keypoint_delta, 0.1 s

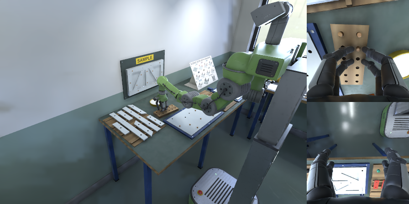R 913 680 1309, 0 100 0, -73 0 -68, 126, tips 18 -74 147, 18 74 147, -18 74 147, -18 -74 147. L 69 772 1182, 0 100 1, -59 -1 80, 17, tips 18 17 147, 18 -16 146, -18 -17 146, -18 17 147. Base. Camera 809, 0 51 86, 100 0 0

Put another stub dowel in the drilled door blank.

R500500500i500500500 L500501500505500492495499506t500495500i500503500m500503500r500496500 B500500500
